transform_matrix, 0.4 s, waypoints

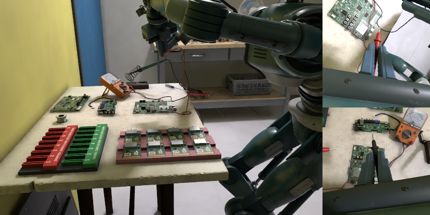R 453 -148 960, 73 4 -68, 30 -91 28, 8. L 449 -31 968, -7 -51 -86, -82 -46 34, 8. Base. Camera 379 985 1116, 7 -94 -33, -100 -7 -2
right matrix: 0.609 0.304 0.733 0.453 0.412 -0.910 0.035 -0.148 0.678 0.281 -0.679 0.960; gripper: 0.008
left matrix: 0.566 -0.822 -0.070 0.449 -0.727 -0.458 -0.511 -0.031 0.388 0.340 -0.857 0.968; gripper: 0.008
base: 0.000 0.000 0.000

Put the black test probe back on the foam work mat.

right matrix: 0.696 0.014 0.718 0.484 0.086 -0.994 -0.064 -0.230 0.713 0.106 -0.694 0.987; gripper: 0.000
left matrix: 0.180 -0.981 -0.078 0.477 -0.773 -0.092 -0.628 -0.101 0.608 0.173 -0.775 0.984; gripper: 0.000
